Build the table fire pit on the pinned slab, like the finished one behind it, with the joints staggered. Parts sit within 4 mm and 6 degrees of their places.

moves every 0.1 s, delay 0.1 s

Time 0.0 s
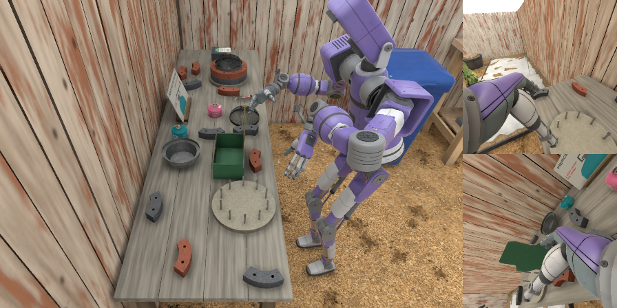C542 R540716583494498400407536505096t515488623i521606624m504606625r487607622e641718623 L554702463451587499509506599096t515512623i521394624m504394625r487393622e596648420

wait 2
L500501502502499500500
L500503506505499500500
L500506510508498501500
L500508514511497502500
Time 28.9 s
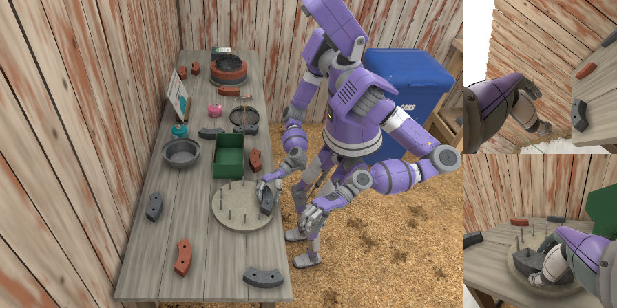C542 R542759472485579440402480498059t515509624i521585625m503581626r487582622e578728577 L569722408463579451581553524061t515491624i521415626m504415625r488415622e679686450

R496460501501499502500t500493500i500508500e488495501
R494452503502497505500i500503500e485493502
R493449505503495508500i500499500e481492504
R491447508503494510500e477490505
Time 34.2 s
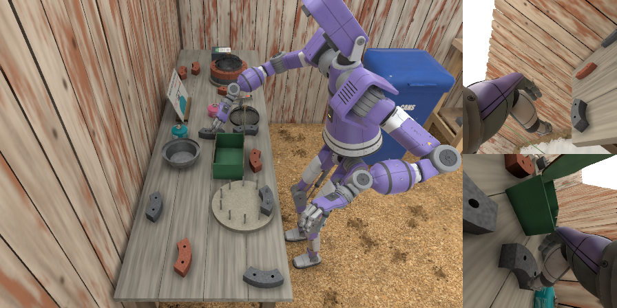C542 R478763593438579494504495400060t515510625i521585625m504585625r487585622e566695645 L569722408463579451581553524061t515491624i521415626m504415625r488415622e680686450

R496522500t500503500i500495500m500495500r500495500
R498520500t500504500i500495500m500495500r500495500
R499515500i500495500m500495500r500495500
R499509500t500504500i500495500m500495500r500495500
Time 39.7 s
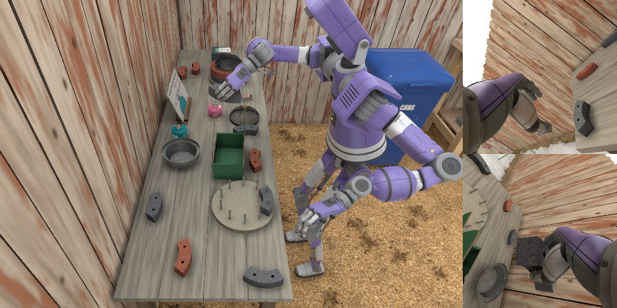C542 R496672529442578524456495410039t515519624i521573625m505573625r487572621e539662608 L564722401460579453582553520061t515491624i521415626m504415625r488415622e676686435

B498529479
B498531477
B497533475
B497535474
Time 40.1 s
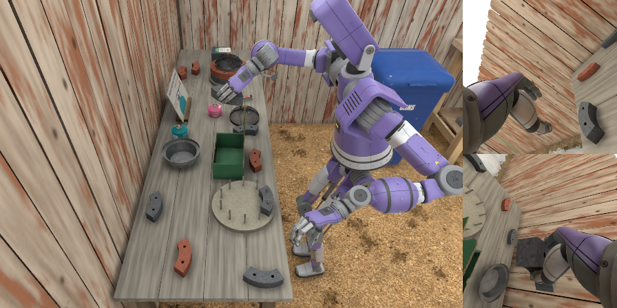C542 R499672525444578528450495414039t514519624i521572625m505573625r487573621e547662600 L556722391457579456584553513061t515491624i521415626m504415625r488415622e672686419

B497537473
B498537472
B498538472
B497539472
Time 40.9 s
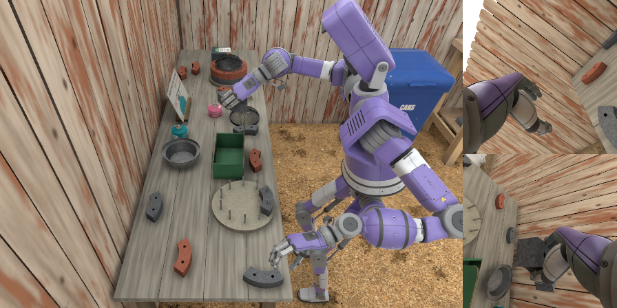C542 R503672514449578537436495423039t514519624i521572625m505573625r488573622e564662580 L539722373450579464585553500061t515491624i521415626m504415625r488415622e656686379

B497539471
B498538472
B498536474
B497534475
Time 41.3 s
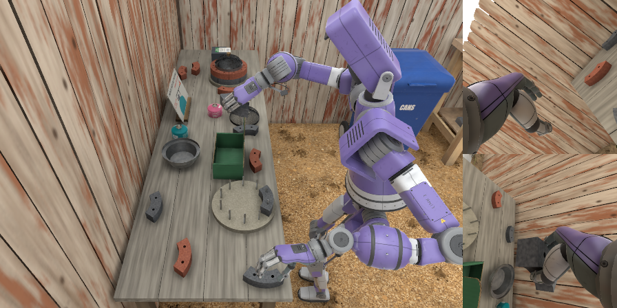C542 R505672508453578541430495429039t514519624i521572625m505573625r488573622e571662568 L528722364447579468584553493061t515491624i521415626m504415625r488415622e646686361

B497532476
Rt502541485 B498530478
B498528479
B498525482
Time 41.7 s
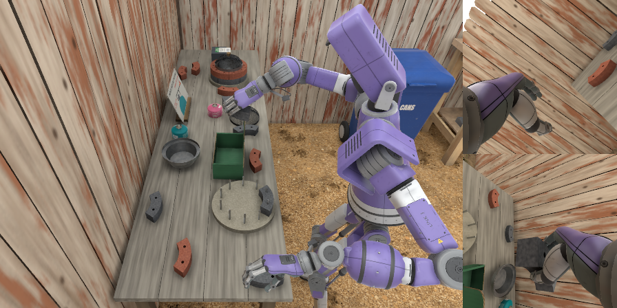C542 R506672503456578544425495434039t514519624i521572625m505573625r488573622e576662559 L519722358445579472584553487061t515491624i521415626m504415625r488415622e636686347

B498523483
B498519485
B499516487
B499513490
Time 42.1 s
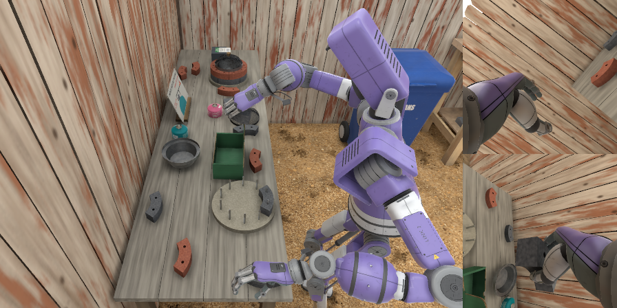C542 R506672499458578546422495438039t515519624i521572625m505573625r488573622e579662553 L512722354444579475583553482061t515491624i521415626m504415625r488415622e630686338

B499510493
B499507495
hold
Rt503541485
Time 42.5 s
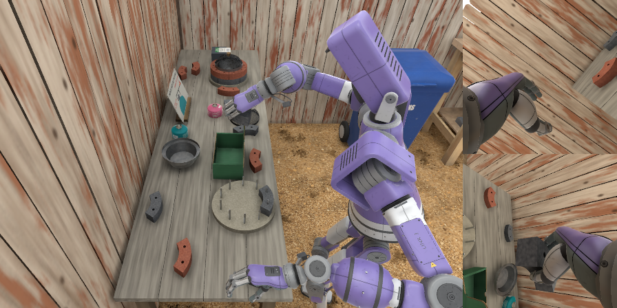C542 R506672498459578547421495439039t515519624i521572625m505573625r488573622e580662550 L510722352443579476582553481061t515491624i521415626m504415625r488415622e627686335

hold
hold
hold
R500499498
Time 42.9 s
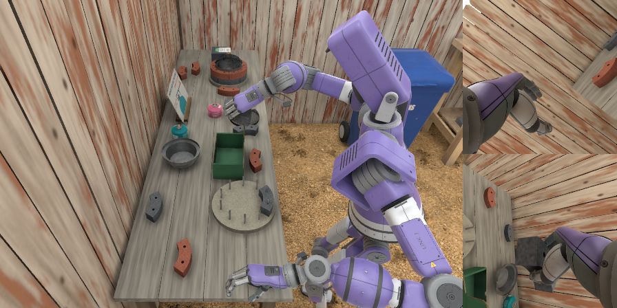C542 R506672498459578547421495439039t516519624i521573625m505573625r488572622e580662550 L510722353443579475582553481061t515491624i521415626m504415625r488415622e627686335

R500501496
R498505491
R496515482
R494525475
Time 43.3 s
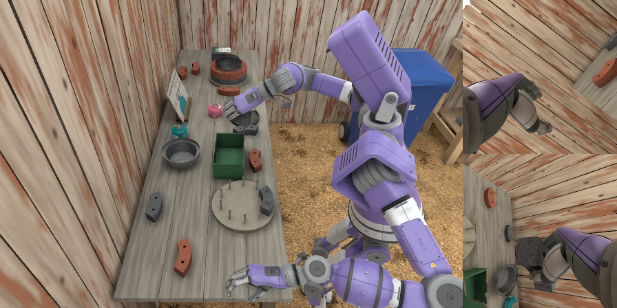C542 R505676494459578547421495439039t516519624i521572625m505573625r488572622e577664548 L510722353443579475582553481061t515491624i521415626m504415625r488415622e627686335

R493533470
R492539468
R493541470
R493544470
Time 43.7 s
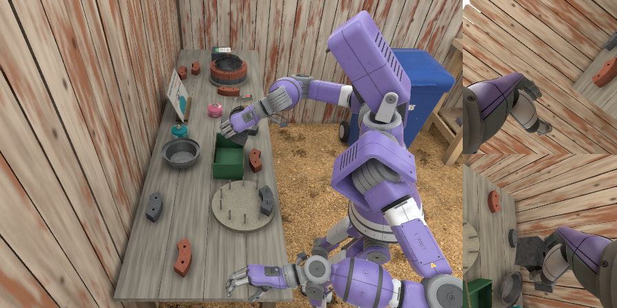C542 R502690483459578547421495439039t516519624i521573625m505573625r488572622e572673539 L510722353443579475582553481061t515491624i521415626m504415625r488415622e627686335

R493544472
R494545473e494522479
R495546474e495521479
R494545475500500500500e497522478
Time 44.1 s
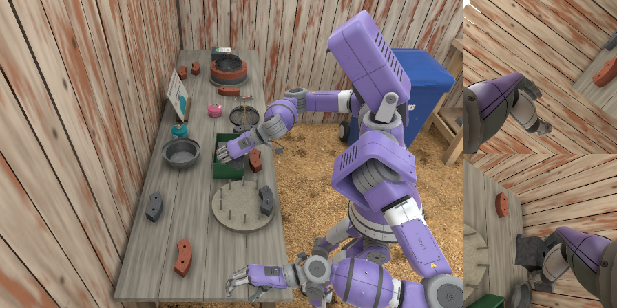C542 R499710471459578547421495439039t516519624i521573625m505573625r488572622e569683529 L510722353444579475582553481061t515491624i521415626m504415625r488415622e627686335

R495546478e499523478
R495547479e501523479
R496549481e503523479
R496547483e504521479
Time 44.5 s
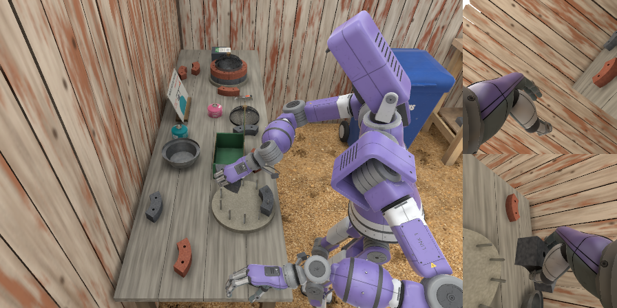C542 R497730461459578548421495439039t516519624i521573625m505573625r488572622e569693520 L510722353444579475583553481061t515491624i521415626m504415625r488415622e627686335

R497540487e504517482
R498532491e504513486
R499522494e503509491
R500511497e501505495
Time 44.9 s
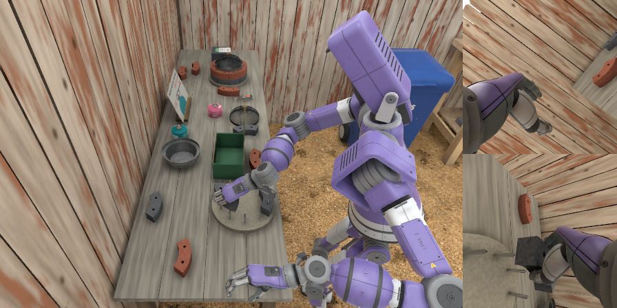C542 R496747456459578548421496439039t516519624i521573625m505573625r488572622e571699513 L510722353443579476582553481061t515491624i521415626m504415625r488415622e627686335

hold
hold
R500498500
hold
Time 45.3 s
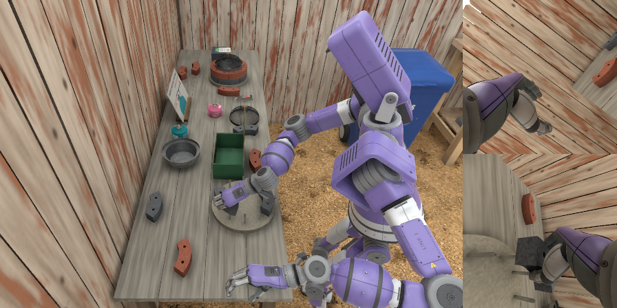C542 R496749456459578547421495439039t516519624i521573625m505573625r488572622e571700513 L510722353443579476582553481061t515491624i521415626m504415625r488415622e627686335

hold
R500502502500501498500
R500505504499502496500
R500507502
R500507501t500541485m500488496
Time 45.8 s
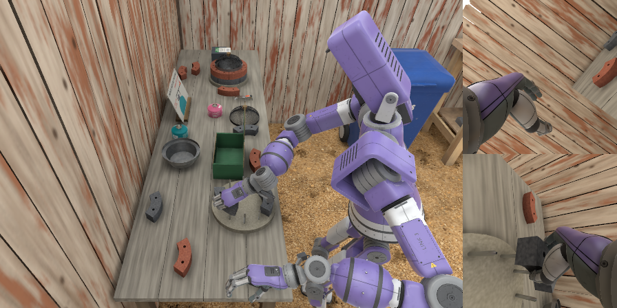C542 R496751457463580547419497441039t516519624i521573625m505573625r488572622e571700512 L510722353443579476582553481061t515491624i521415626m504415625r488415622e627686335

R500508499
R500510500
R500513500
R501516499
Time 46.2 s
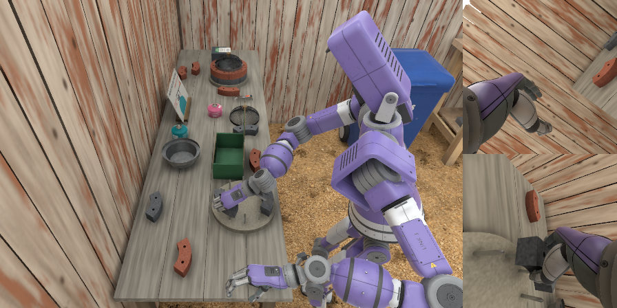C542 R496755457463580547419498441039t516519624i521572625m505573625r488572622e572702511 L510722353443579476582553481061t515491624i521415626m504415625r488415622e627686335

R501518499
R500518499
R500515500
R501514500e501502495
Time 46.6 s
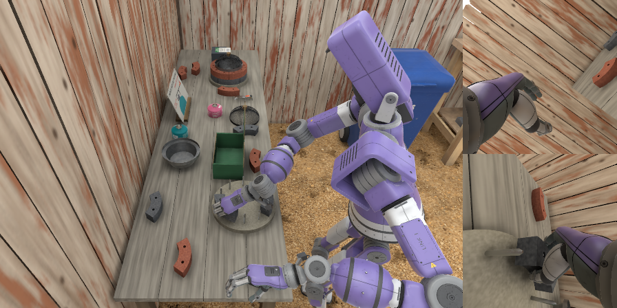C542 R496764457463580547419498441039t516519624i521572625m505573625r488572622e574705508 L510722353443579476582553481061t515491624i521415626m504415625r488415622e627686335

R500509500e499500496
R500506500
R501503499500500499500
hold
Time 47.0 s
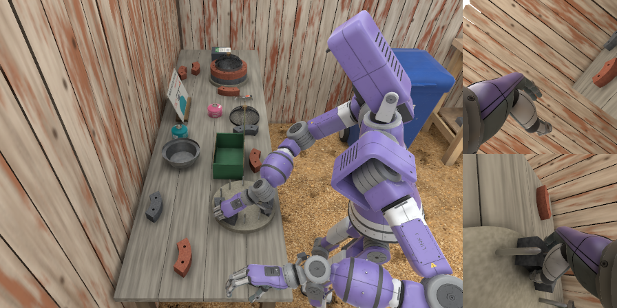C542 R496768457463580547419497441039t516519624i521572625m505573625r488572622e574706507 L510722353443579476582553481061t515491624i521415626m504415625r488415622e627686335

R500501500
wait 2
Rt499522495i499488497m500494498r500497499
Rt501500500i500499500m500499500r500499500
R500500500t500499500i500501500m500501500r500501500
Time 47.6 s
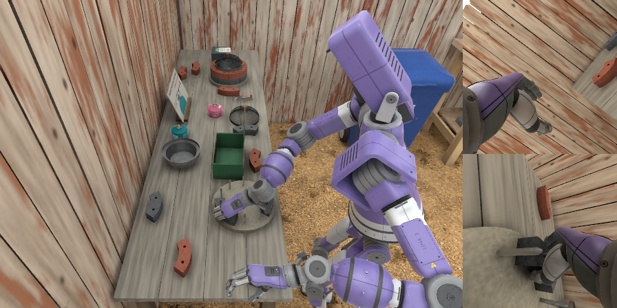C542 R496768457463580547419498441040t516518625i520573625m505573625r488572621e574706507 L510722353443579476582553481061t515491624i521415626m504415625r488415622e627686335

R500499500t500499500i501502500m500502500r500502500
R500497500t500500499i500503500m500503500r500503500
R500493501t500499500i500503500m500503500r500504500
R499486500t500493499i500508500m500508500r500508500
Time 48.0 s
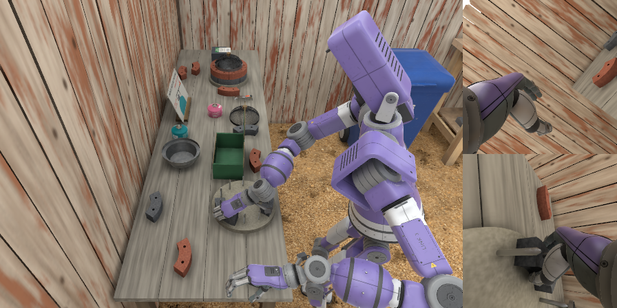C542 R496766457463580547419498441046t516515624i521576625m505576625r488576621e574705508 L510722353443579476582553481061t515491624i521415626m504415625r488415622e627686335

R500479500500501501500t499489500i500513500m500512500r500513500
R500475500498504504500t499489500i500512500m500512500r500512500
R500474501495507506500t499494500i500507500m500507500r500508500
R500475500493510509500
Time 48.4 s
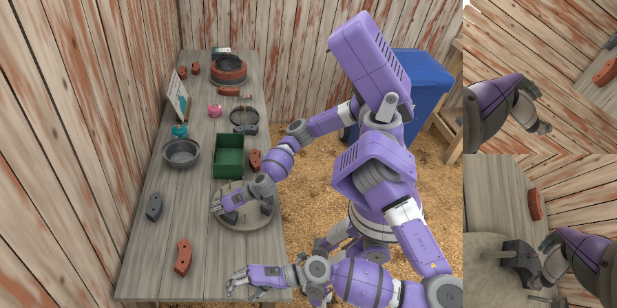C542 R496756457462580547417492445069t515504624i521589625m505588626r488588622e574704511 L510722353443579476582553481061t515491624i521415626m504415625r488415622e627686335

R502475500491512511500e504504503
R507478499490512511500 L497498503501502500500
R512480500491512511500 L494496509503504501500
R516483501491513510500m499500500 L490494521505507501500
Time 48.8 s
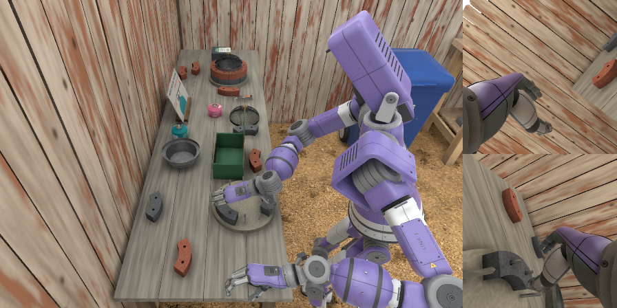C542 R499746457457580542411469466069t515504624i521589625m505589625r488589622e577707512 L508721356442579480581554479061t515491624i521415626m504415625r488415622e626685334

R517484501490513510500 L488493533506510501500
R518484503490513510500t500501500 L487493544508512501500
R518484506490513510500t500501500 L488495550509513501500
R517484509489513509500 L490497552509514500500
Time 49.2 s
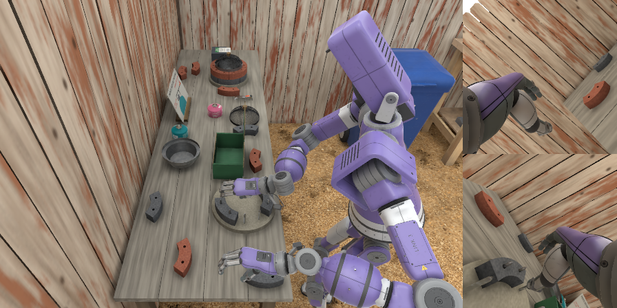C542 R506739458453580539412455487069t515505624i521589625m504589625r488589622e582713512 L503719372439579497577558473061t515491624i521415626m504415625r488415622e616686332

R517484510489512509500e511508503 L492498553509514499500
R516485511489512509500e510507503 L493500552509513498500
R515486513489512508500e511507502 L493501552509513497500
R514487515489513508500e511507503 L494501551508514497500
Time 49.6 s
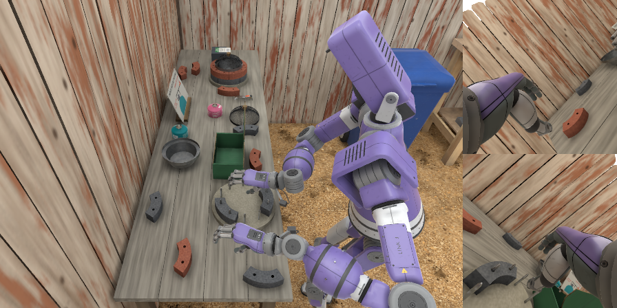C542 R513733463450580533418443511069t515505624i521589625m504589625r488589622e588716514 L500719396443580519572560466061t515491624i521415626m504415625r488415622e602688331

R514487516488513508500 L495502553508514496500
R513488517488513508500 L495504553508514495500
R512488518488513507500 L495504553508514494500
R512489519488512507500 L496506553507513494500
